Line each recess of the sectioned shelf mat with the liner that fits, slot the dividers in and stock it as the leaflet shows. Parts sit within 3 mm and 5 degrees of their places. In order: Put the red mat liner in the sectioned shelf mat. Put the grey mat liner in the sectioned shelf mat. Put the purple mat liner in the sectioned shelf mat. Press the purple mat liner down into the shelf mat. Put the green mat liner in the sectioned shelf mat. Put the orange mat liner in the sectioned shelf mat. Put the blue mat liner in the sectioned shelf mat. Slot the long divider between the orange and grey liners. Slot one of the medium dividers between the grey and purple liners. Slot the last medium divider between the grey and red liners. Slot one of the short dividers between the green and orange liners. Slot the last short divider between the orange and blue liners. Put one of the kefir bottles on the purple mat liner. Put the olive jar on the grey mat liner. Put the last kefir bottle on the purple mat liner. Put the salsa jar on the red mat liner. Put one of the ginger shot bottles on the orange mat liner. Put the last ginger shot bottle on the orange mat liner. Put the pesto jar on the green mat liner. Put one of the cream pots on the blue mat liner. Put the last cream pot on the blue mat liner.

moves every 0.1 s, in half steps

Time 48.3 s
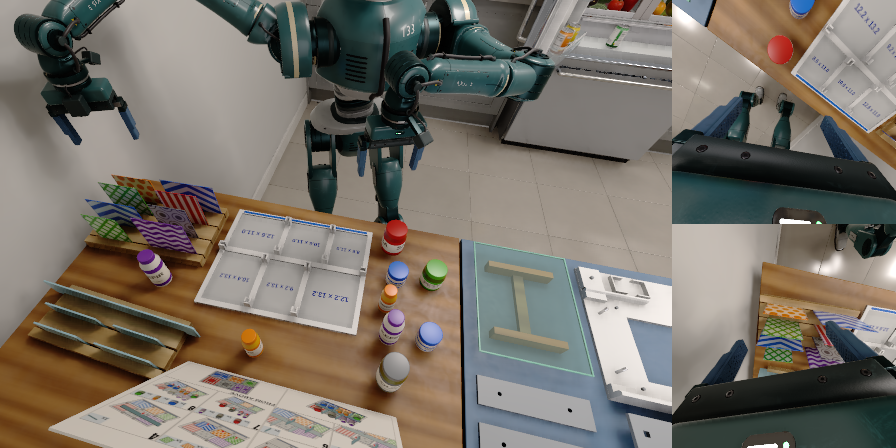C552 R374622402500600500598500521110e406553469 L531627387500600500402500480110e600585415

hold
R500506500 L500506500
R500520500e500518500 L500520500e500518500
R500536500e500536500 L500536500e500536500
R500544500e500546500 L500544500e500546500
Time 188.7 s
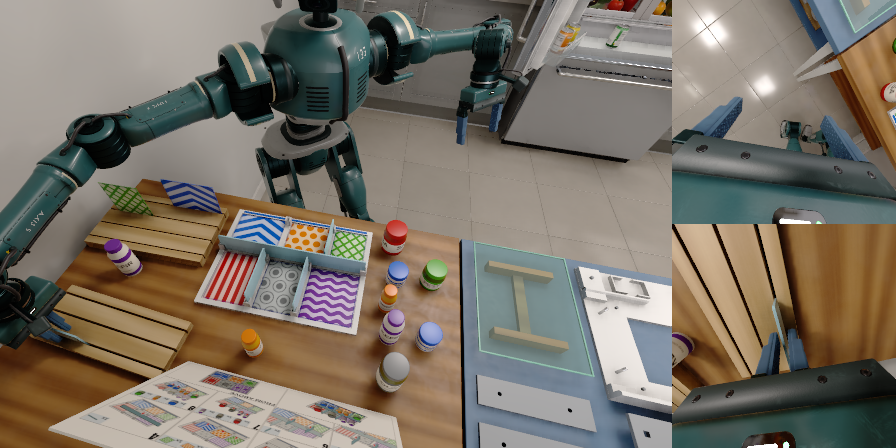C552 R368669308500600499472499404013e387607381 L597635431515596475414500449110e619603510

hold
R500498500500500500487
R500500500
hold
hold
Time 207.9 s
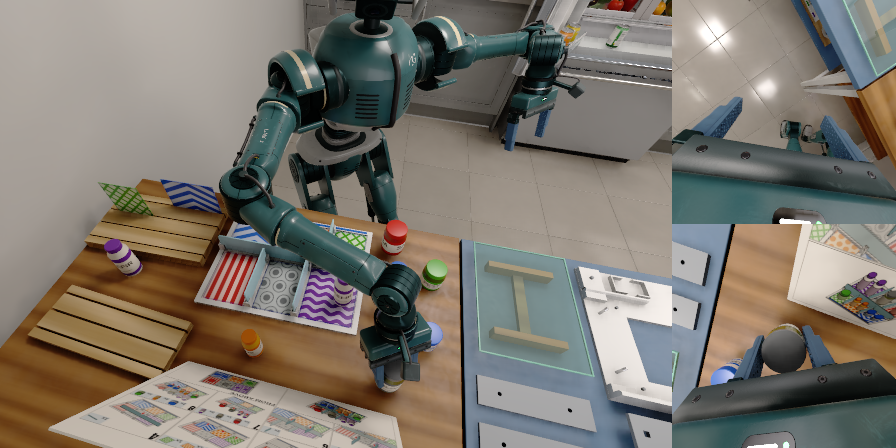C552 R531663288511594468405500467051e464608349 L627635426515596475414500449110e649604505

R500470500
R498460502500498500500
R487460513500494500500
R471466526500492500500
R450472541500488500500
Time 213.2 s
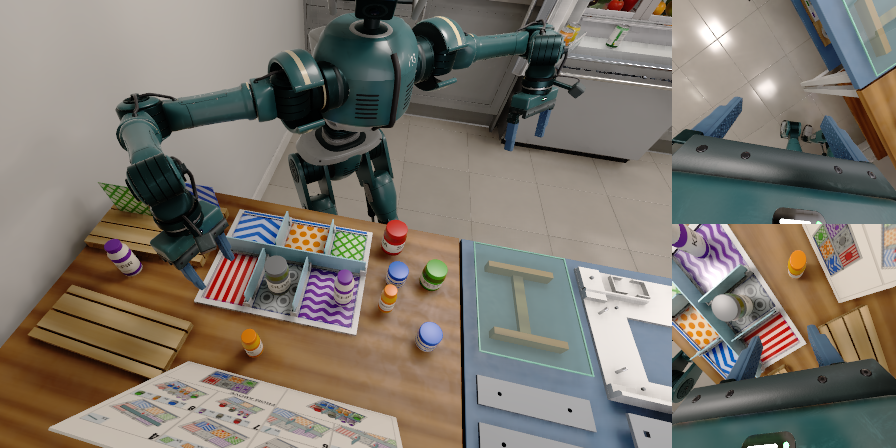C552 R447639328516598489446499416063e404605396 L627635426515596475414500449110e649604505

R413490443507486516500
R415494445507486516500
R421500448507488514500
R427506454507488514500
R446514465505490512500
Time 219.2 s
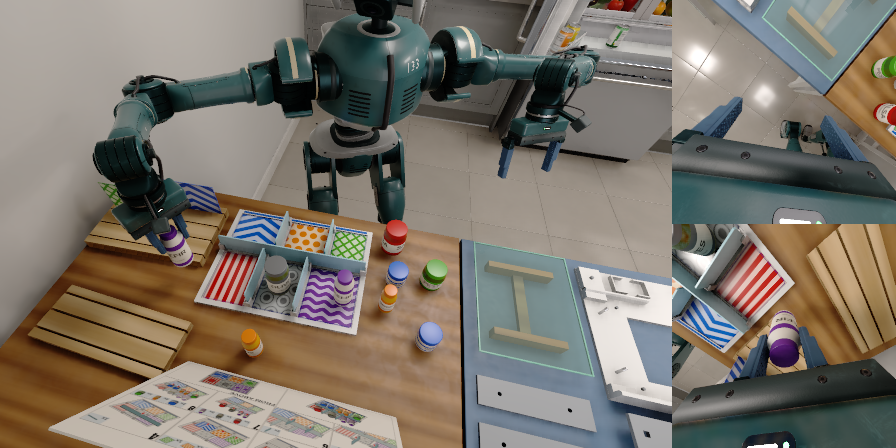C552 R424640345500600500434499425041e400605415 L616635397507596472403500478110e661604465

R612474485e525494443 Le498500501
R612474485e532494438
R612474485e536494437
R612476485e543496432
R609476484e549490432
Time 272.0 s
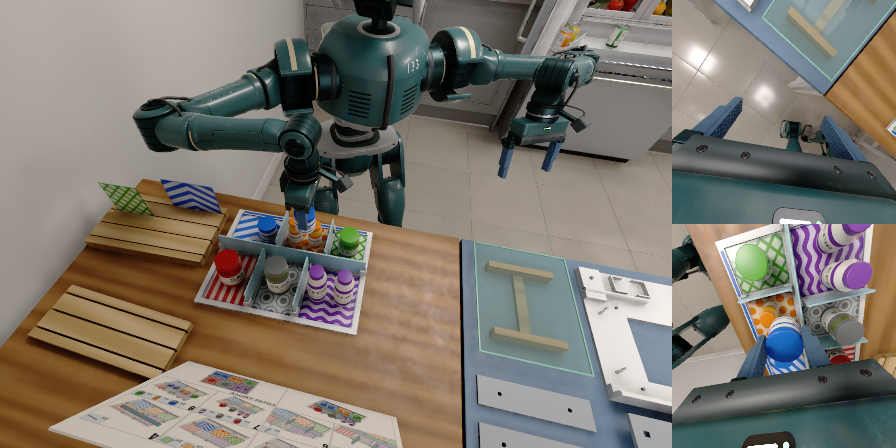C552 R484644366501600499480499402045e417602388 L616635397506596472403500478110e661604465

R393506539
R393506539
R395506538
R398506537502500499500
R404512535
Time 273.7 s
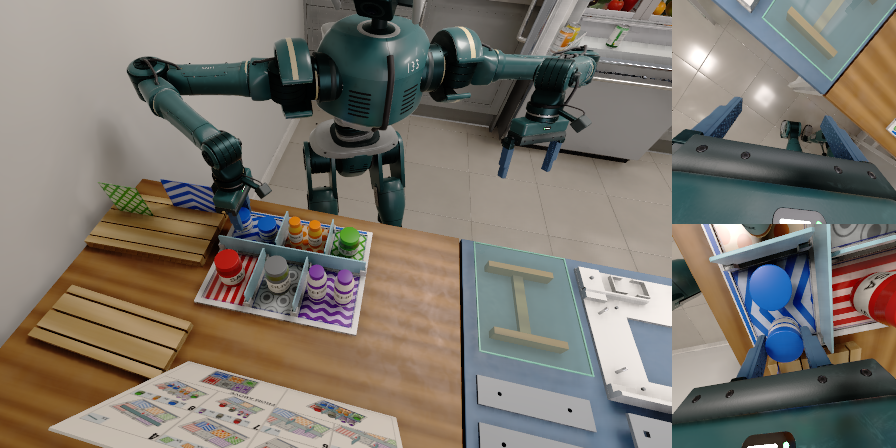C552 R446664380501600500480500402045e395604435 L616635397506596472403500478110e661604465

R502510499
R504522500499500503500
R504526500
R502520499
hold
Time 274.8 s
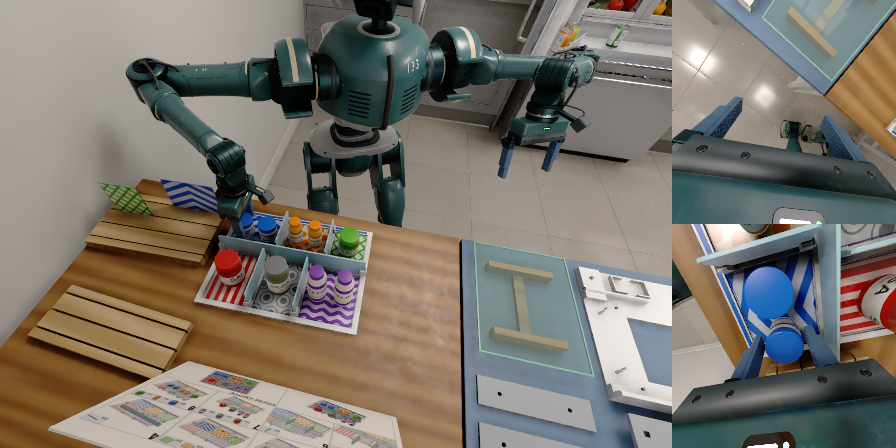C552 R447669380500600500481500402056e395604433 L616635397506596472403500478110e661604465

hold
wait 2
R500478500
R500454500e498506507
R500436500498502501500e498506505
R500432500497502499500e498506507
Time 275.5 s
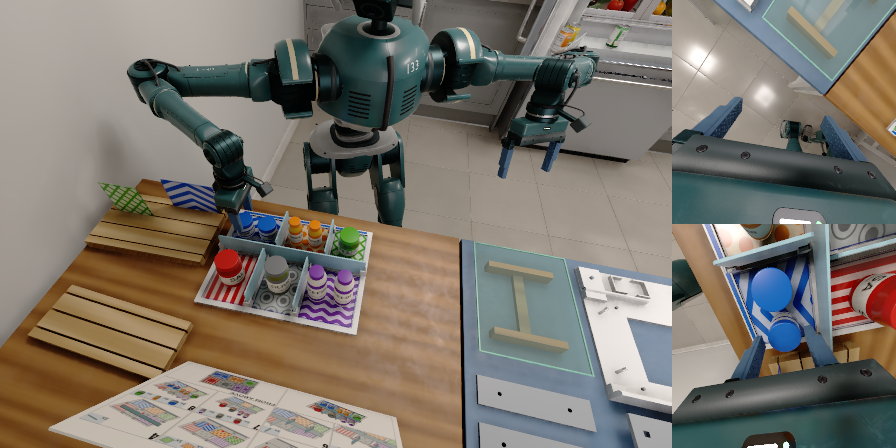C552 R447663380500600500480500402055e395605434 L616636397506596472403500478110e661604465

R493434503495502498500
R482438509492502497500
R465432520488504496500
R452424527483506496524
R443422530481506495500e506526588
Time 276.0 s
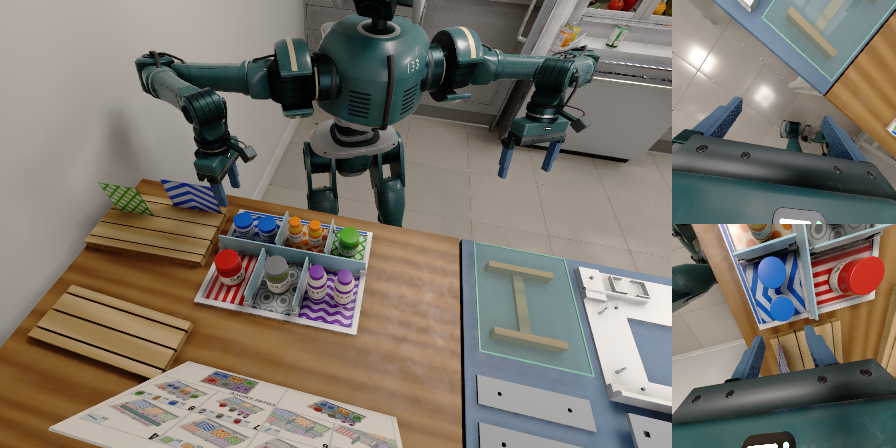C552 R440643383503599490477491403055e395606447 L616635397506596472403500478110e661604465

R441424531481506495500e511520584
R443434530481506495500e516504586
R449448528483506496500e520486580
R463472521488506496500e518494564
R476496511490504497500
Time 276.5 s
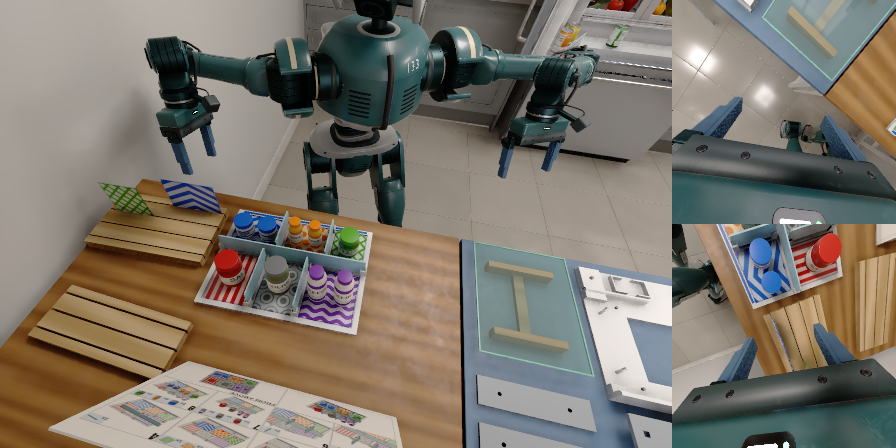C552 R427628391506596474471477407079e399608468 L616635397506596472403500478110e661604465

hold
hold
R500500500
hold
hold
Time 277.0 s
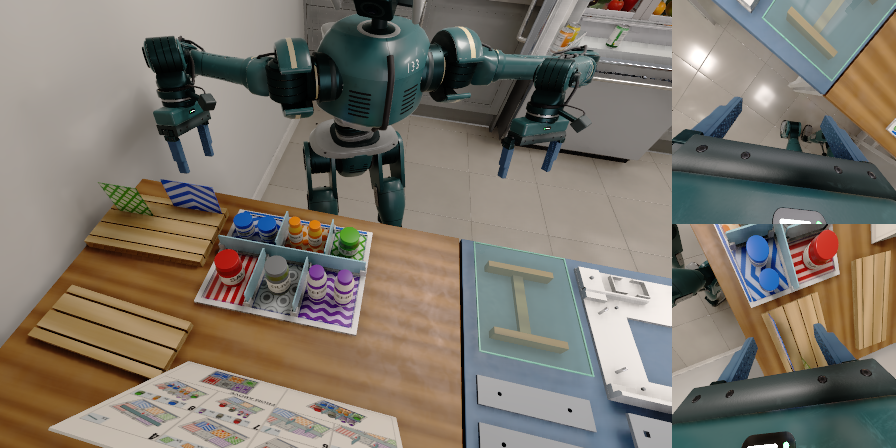C552 R425628391506596472470475408079e400609470 L616635397506596472403500478110e661604465

hold
hold
hold
hold
hold
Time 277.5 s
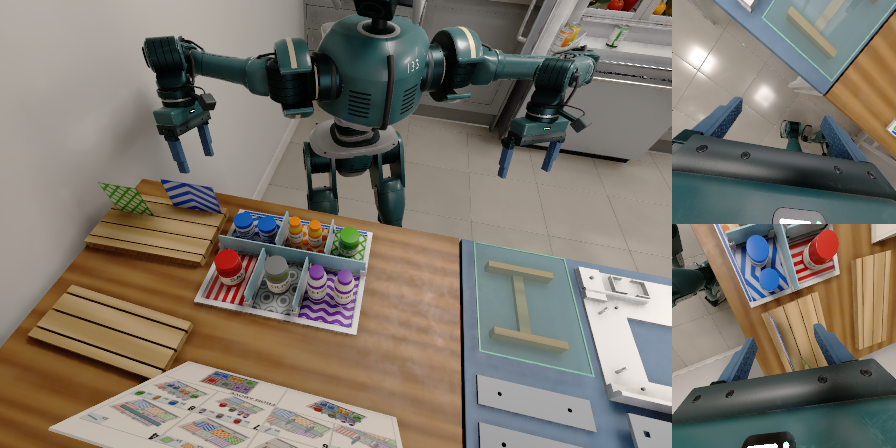C552 R425628391506596472470475408079e400609470 L616635397506596472403500478110e661604465

done
